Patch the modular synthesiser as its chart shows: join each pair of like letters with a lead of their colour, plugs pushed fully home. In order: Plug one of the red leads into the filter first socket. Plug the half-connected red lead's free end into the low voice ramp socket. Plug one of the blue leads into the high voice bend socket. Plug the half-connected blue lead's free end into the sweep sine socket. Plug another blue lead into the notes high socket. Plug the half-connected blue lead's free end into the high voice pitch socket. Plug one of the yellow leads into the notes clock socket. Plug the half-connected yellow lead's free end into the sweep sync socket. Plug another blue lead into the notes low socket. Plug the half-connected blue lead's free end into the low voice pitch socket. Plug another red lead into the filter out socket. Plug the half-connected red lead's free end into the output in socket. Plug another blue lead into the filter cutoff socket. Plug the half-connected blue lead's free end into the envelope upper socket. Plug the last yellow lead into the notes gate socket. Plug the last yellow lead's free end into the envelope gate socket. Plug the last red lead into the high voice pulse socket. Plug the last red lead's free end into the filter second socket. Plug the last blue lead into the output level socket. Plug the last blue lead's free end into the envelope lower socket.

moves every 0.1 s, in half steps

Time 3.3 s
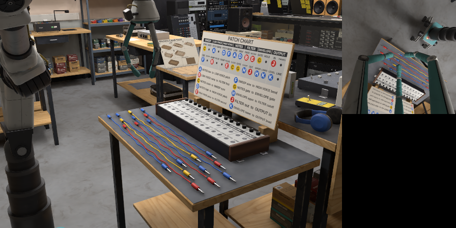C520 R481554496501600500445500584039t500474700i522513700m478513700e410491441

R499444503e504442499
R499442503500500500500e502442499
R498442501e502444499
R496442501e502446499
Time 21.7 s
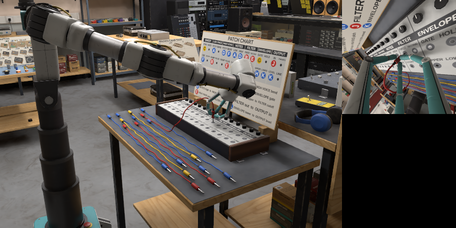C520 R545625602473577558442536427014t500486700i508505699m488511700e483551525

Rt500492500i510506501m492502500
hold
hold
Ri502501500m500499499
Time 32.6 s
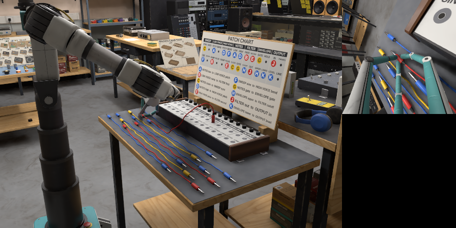C520 R461648667465573559538568437011t500489698i512505699m489504699e476571539

R498488501m510496497
R497480499t500504499
R501464493i490497497e514474492
R506448487495500498500e521458487
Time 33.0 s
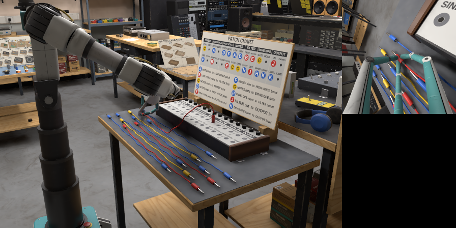C520 R461644666465574558538568437009t500491698i511505699m489504699e477569538

R508432484485498491500e534430499
R506426483474498484500t500502500e542410518
R507424484468498479500e545392538
R507426486462498476500m511497496
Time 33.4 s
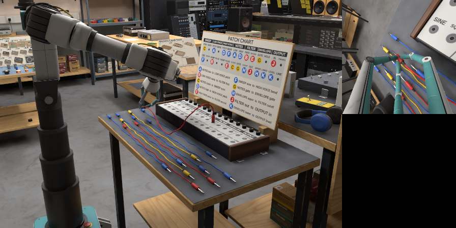C520 R463634663470582550543558430010t500491699i511505699m489504699e483555540

R509428485460498475500
R511428485460498475500
R511430485459498473500i490498496m511498496
R512430487459498473500
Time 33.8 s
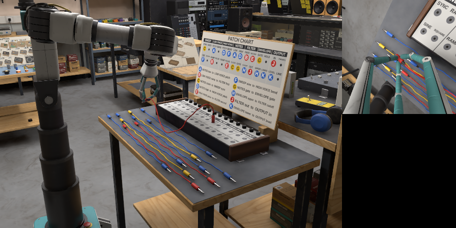C520 R466622658484595527551531420010t500491699i511505699m489504699e488537551

R514432486457500474500i490498497m510498497
R516434485458500476500
R520438485460498475500
R526442485459498473500i489497496m511497496
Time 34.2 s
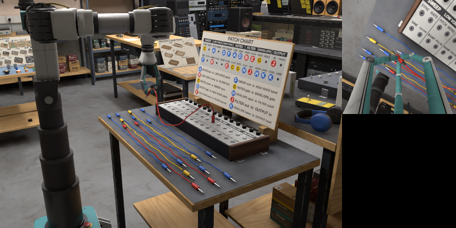C520 R469613655496600507553508416010t500491699i511505699m489505699e487523564

R537450489459498473500
R545458495459498473500m511498496
R552470501459498473500i490498497
R557480507459498473500
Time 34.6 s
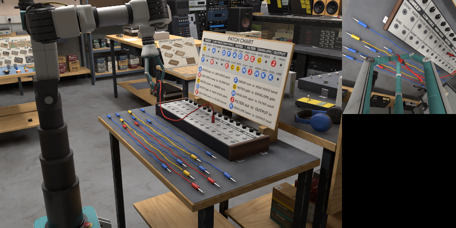C520 R479606652513597481553477418010t500491699i511505699m489505699e483514578

R558490511459498473500
R560496515462498475500
R561502517462498475500t500501500
R561512517462498475500
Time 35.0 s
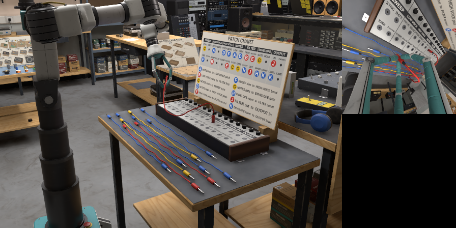C520 R489605652524589462550455426010t500491699i511505699m489505699e474513595

R554536515469498478500
R542560513479498485500
R525572507489500489500
R512568504
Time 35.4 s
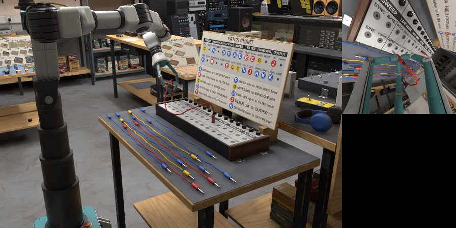C520 R498614654533580449545440434010t500491699i511505699m489505699e466522607

R503546501
Ri489499497
R497508499500498500500
hold
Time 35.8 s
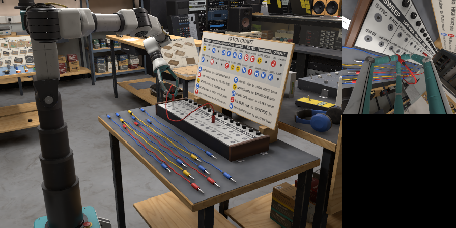C520 R499619654534579449544439434010t500491699i511506699m489505699e464526608

Rm512499496
Ri490497496
R498500501
R502508499499500498500
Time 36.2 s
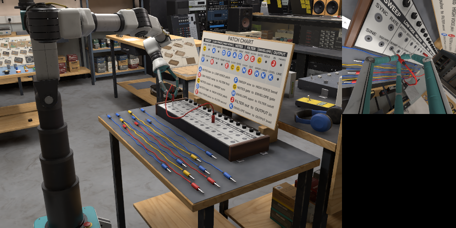C520 R499619654534579449545439434010t500491699i511506699m489505699e464526608

R504518499497500499500i489498497
R501520497
R499518498
R499516498
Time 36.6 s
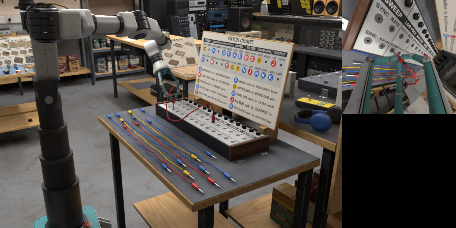C520 R499623653534579448544438435010t500491699i511506699m489506699e463529609

R497512499
hold
R498502501
hold
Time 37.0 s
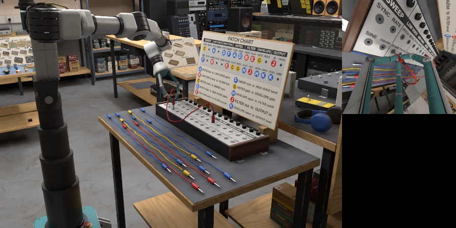C520 R500624653534579448544438435010t500491699i511506699m489506699e463530610

hold
hold
R497502499
R497506499t500500499i492498497m509499497
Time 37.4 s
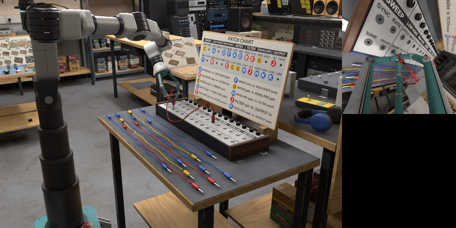C520 R500625653534579448544438435010t500491699i511506699m489506699e463531610

Rt500500499i497499499m503499499
Rt500499500i501500500m499500500
Rt500499501i501501500m499501500
Rt500498501i502502500m499501500
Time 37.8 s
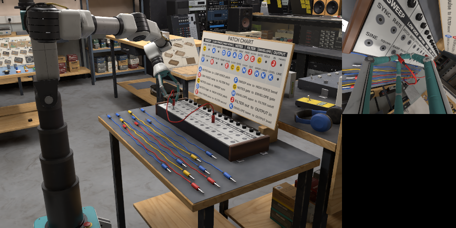C520 R500625653534579448544438435013t500490699i513506699m488506699e462531610

R497500499t500497500i502502500m498502500
Rt500493500i504503500m495503500
Rt500490500i505503500m494504500
Rt500492501
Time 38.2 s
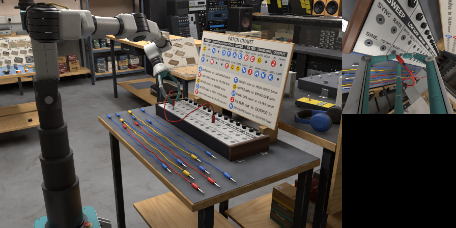C520 R500625653534579448544438435027t500481699i518510699m482509699e462531610

hold
hold
R497496499503500501500
R499496498509500505500
R500494496517500510500
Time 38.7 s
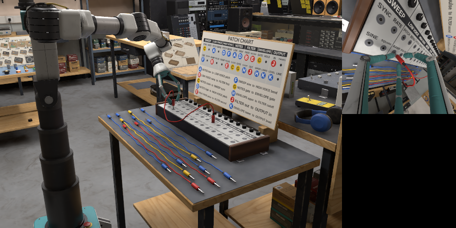C520 R499625653533580450545440434031t500478700i519511699m481510700e463531609

R503492492524500516500
R503488490530500520500
R504484490533500523500
R504482490536502524500
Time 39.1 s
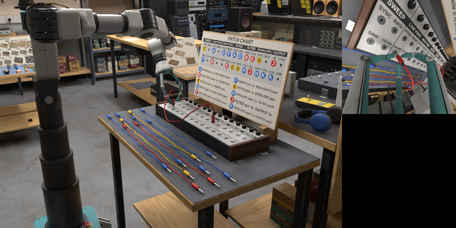C520 R500625653525589463551455426031t500478700i519511699m481510700e473526597

R504476490536502524500
R504474490536502524500
R503474490535500523500
R503474490532500521500
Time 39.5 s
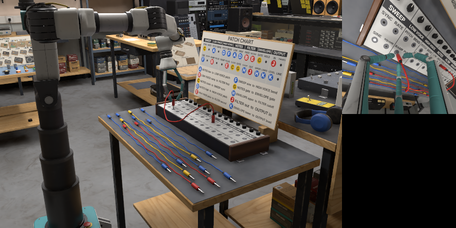C520 R500622652512598482555479419031t500478700i519511699m481510700e482524581

R503476490529500518500t500503500i498499500m503499500
R501480493524500516500t500504499i496498499m505498499
R500486496519500514500t500507498i491495498m509495497
R499492498512500508500t500501500i499500500m501499500
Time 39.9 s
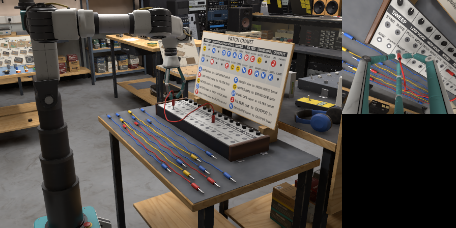C520 R500619652503600496556495417024t500482699i516509699m485509699e486525569

Rt500498501m498501501
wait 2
Rm499501500
hold
R497496499t500505500i497498500m504498500
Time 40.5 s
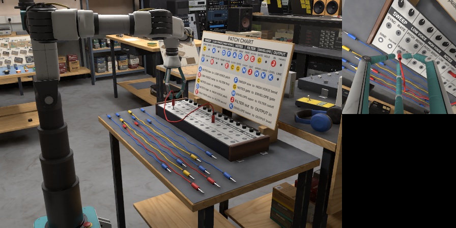C520 R500619652500600500556500417025t500481700i516509699m484509699e487525567

R500496494m504498500
R501496491t500505500m504498500
Rt500505500i497498500m504498500
R497498499t500505500i497498500m504498500
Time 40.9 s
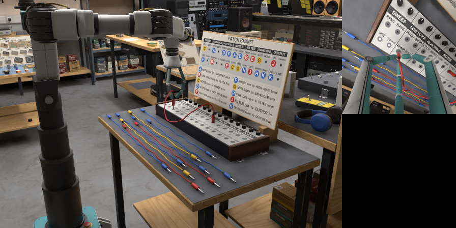C520 R500618651500600500556499417014t500488700i513507699m489507699e487525565

R497498508t500505500i497498500m504498500
R496504510t500505500i497498500m504498500
R495516509t500505500i497498501m504497500
R498526505t500505500i497498501m504497500
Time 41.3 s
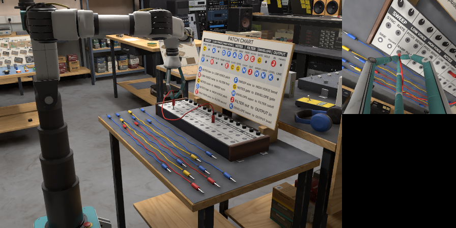C520 R500619652500600500556499417005t500493700i510505699m493505699e487526567

R496534501t500503499i497498499m503498499e497516510
R498540501t500508497i490495496m510495496
R497548499t500508497i489494496m511494496
R499540498
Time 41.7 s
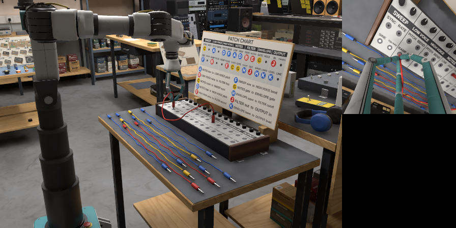C520 R500623653500600500556500417003t500495699i509505699m493504699e486527568

R500536496
Rt500509497i489494496m511494496
hold
hold
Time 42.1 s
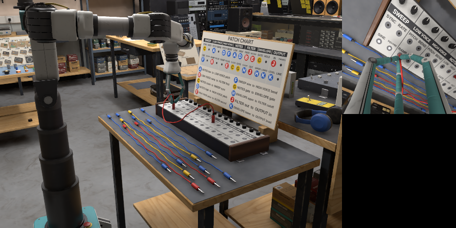C520 R500626653500600500556500417003t500495699i509504699m493503699e486529568

R501512497t500506498i491496497m509496497
R501506497t500498499i498500499m502500499
R501500497t500489500i505504500m494504500
R501492497t500487500i507505500m491506500
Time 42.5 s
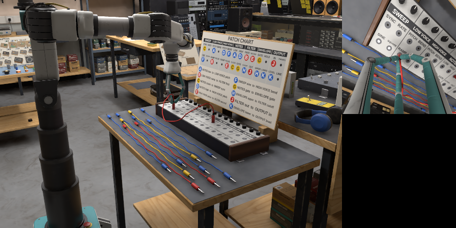C520 R500626652500600500556500417006t500492699i510505699m492503699e486529568

R499474498t500487501i507506501m490507501
R496450500t500495501i504503501
R496420495t500499500i501501500m499501500
R497400488t500501500
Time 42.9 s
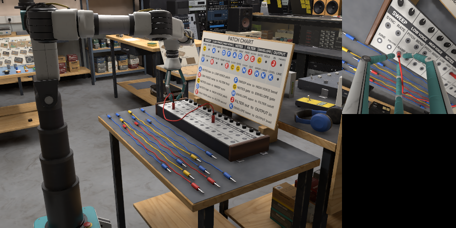C520 R500619652500600500556500417027t500480700i517510700m482510699e487525567

R500386468499502498500
R500388442499506496500
R503406412496512489500
R504430386493520481500
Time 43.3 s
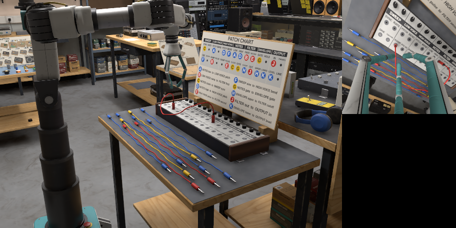C520 R501602644503600499553498416026t500481700i517510699m483509699e488514557

R505456373490524476500e500440399
R508474365489528472500
R512490364489528472500
R514500365489530472500
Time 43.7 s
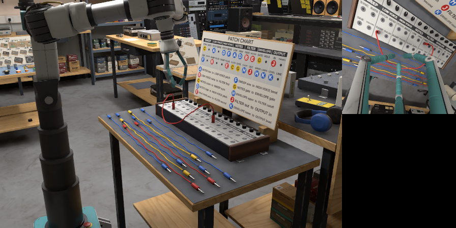C520 R504596621518598493539486409026t500481700i517510699m483510699e488505540

R520510367489530472500
R524518367488530470500
R530526371488528470500
R535534374490528470500e487502436
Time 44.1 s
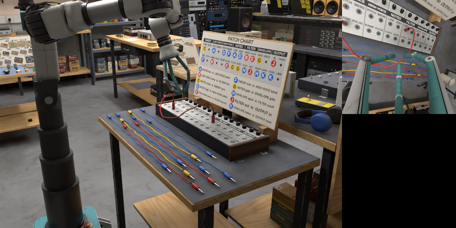C520 R509599598532593483520476405026t500481700i517510699m483510699e486503526

R542542380490528470500
R545550382491528471500
R548562390489530472500
R551572397490530470500
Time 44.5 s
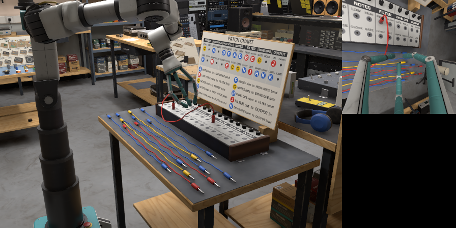C520 R518607577543586472499469405026t500481700i517510699m483510699e484506517

R548586410490528470500
R544598422490528470500e511556517
R537610437490522476500
R529614454493516481500
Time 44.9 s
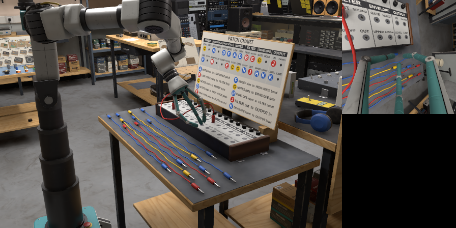C520 R527622562551576460479466408026t500481700i517510699m483510699e486514519

R517604472
R507586484
R501552493
hold
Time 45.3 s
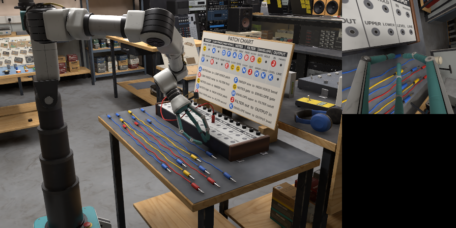C520 R529637558552573456474465410026t500481700i517510699m483510699e487524523

hold
R496500501
hold
hold
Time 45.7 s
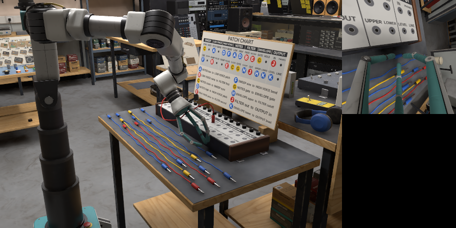C520 R529639557553573457474465410026t500481700i517510699m483510699e487525523

R504508499500504500500
R507520495500506500500
R509530494500508500500
R509534494
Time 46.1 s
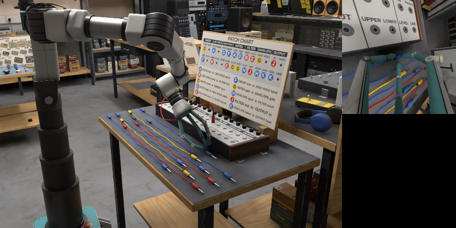C520 R531642557551573455471465411026t500481700i517510699m483510699e487527524

R505534496
R501530497502502499500
R491520495502506499500
R483508494499512498500
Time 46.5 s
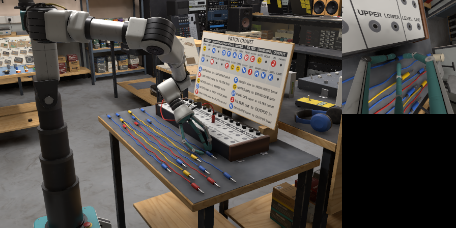C520 R531647556550573454469466411025t500482699i517510699m483509699e487531526

R473504492500520500500
R471502492500526500500
R470502490498530501500
R473502492498528501500
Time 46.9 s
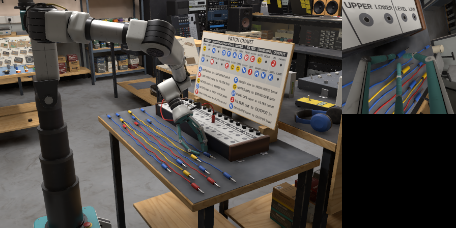C520 R527647554544573447456466417025t500482699i517510699m484509699e487533527

R485502495499520503500
R499502498t500498501
R504502499
hold
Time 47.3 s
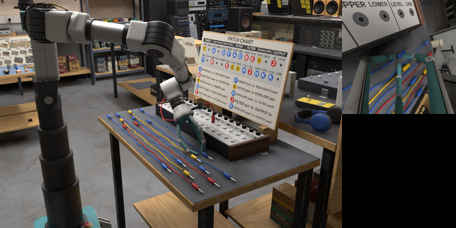C520 R526647554539573445451466420024t500483699i517510699m484510699e487534528

Rt500497501
Rt500496501
Rt500495501
hold
R500502496t500494502m499500501
R507504491500502500500
